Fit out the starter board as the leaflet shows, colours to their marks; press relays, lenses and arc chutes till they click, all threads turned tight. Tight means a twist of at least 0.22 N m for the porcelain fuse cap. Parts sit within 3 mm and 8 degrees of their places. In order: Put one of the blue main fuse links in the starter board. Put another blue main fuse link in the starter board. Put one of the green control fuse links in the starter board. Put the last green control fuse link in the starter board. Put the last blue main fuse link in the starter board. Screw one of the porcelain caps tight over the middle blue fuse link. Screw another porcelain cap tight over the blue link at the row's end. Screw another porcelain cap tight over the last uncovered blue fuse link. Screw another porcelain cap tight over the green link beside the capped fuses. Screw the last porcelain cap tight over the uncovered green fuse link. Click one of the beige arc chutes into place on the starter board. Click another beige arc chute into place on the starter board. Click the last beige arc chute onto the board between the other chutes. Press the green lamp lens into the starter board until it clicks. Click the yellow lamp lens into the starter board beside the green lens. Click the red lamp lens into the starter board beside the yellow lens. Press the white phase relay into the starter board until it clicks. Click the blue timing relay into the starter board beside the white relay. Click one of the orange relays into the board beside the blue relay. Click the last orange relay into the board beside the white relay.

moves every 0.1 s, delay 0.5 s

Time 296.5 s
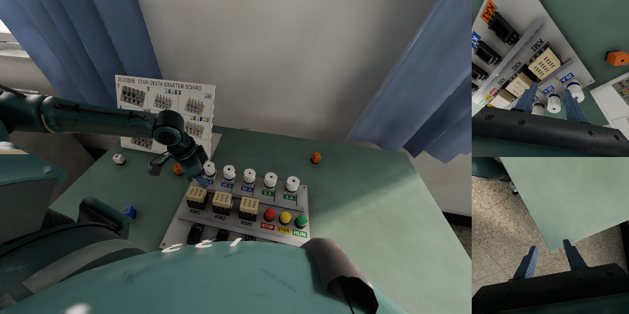C547 R630600243500600500543500591050e619547168 L471616332518598508459501591050e391541309 E525547

L437500525496478503500e495503485
L438500525497478502500e497504491
L438501525497479502500e499502497
L437501525496479502500e502500502
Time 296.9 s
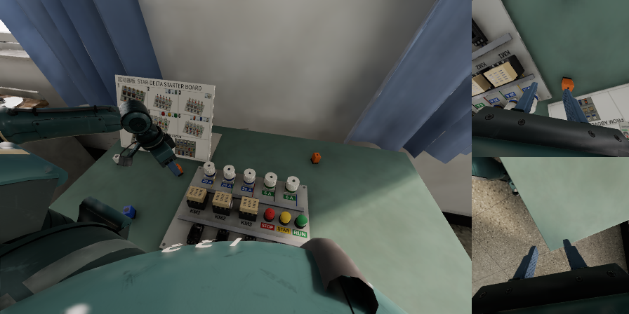C547 R630600243500600500542500591050e619547168 L444616343511599509432500574050e380542293 E525547

L438500525496479502500
L443501523497480502500
L449504521497482501500
L462511516498487501500
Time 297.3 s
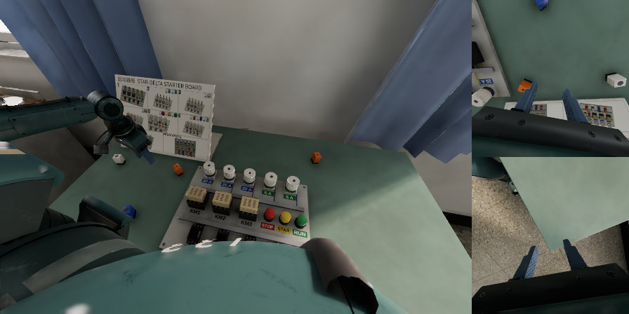C547 R630600243500600500542500591050e619547168 L418616353505600507413501549050e377543287 E525547

L474519511499491501500
L487520506
L495516503
L499509501
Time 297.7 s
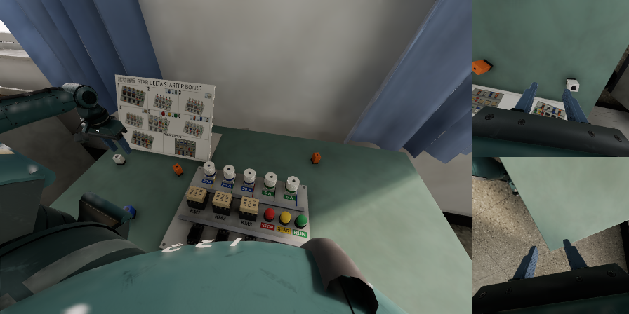C547 R630600243500600500542500591050e619547168 L393616363501600502402501521050e379542290 E525547

hold
hold
L500500500500499500500
hold
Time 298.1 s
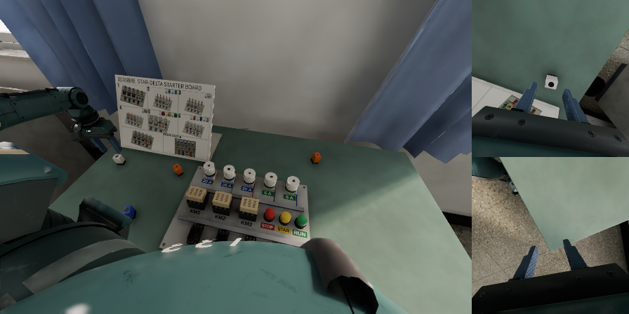C547 R630600243500600500542500591050e619547168 L381622368500600500400500507050e382542297 E525547

hold
hold
L501507500500500500490
L500515501
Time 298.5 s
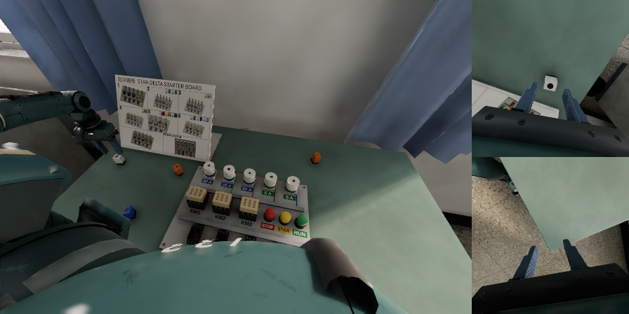C547 R630600243500600500542500591050e619547168 L380625368500600500400500507050e383542298 E525547

L499521501
L499521501
L500517500
L500512500500499500500
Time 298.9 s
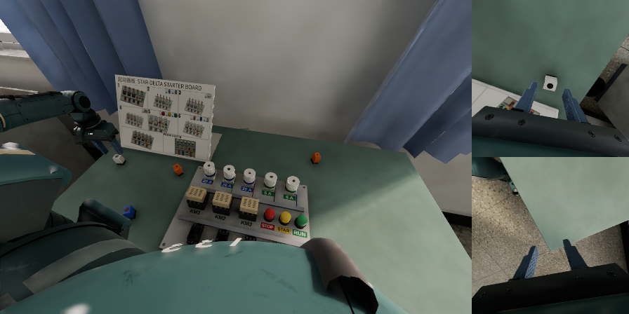C547 R630600243500600500542500591050e619547168 L380625368500600500400500506050e383542298 E525547

hold
L499502501
hold
L500500500500500500460
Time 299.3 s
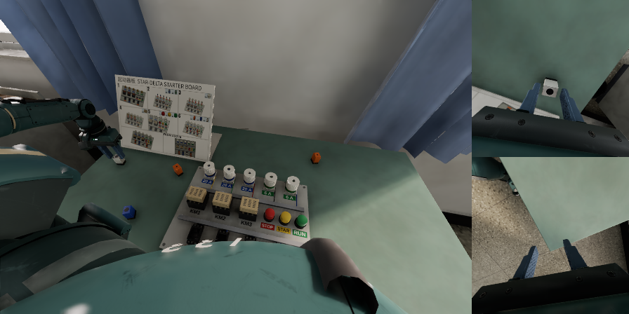C547 R630600243500600500542500591050e619547168 L380632368500600500400500507040e385543301 E525547

hold
hold
hold
hold
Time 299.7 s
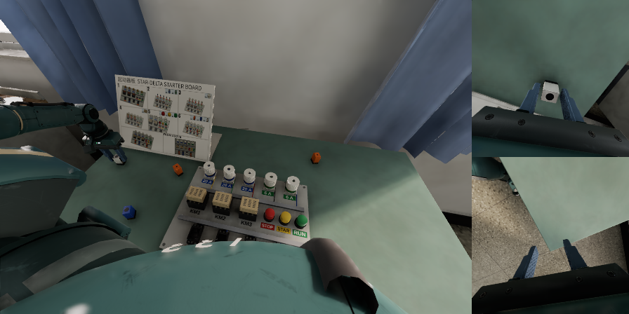C547 R630600243500600500542500591050e619547168 L380635368500600500400500506040e386544302 E525547

hold
hold
hold
L500490500
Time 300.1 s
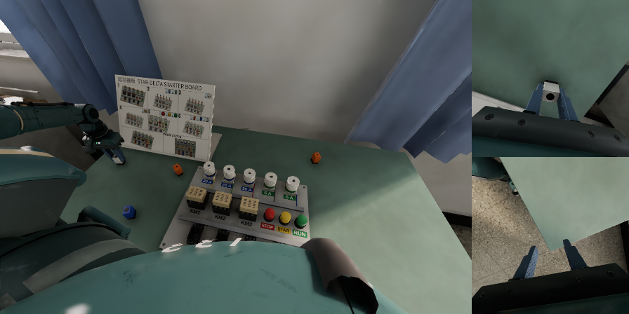C547 R630600243500600500542500591050e619547168 L380635368500600500400500506027e386544303 E525547

L500479500
L500467499
L501461499
L500460500
L500466500
L500476499
L500484500
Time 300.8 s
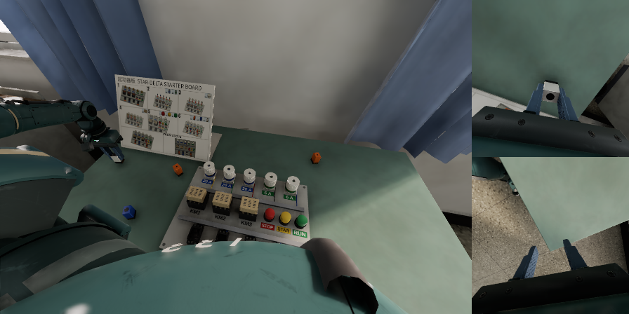C547 R630600243500600500542500591050e619547168 L380631368500600500400500506027e385543301 E525547

L500492500
hold
hold
hold
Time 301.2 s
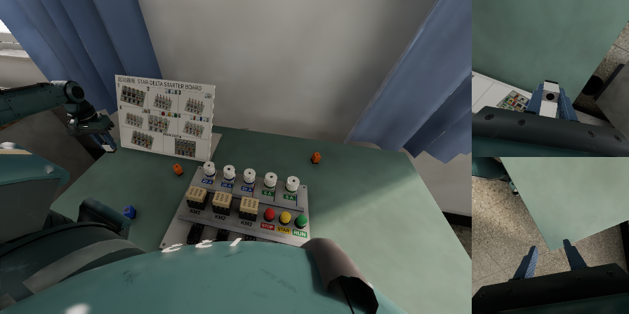C547 R630600243500600500542500591050e619547168 L380616368500600500400500505027e381542295 E525547

B500499504
B500496515
B500492532
B501488548
B501485560
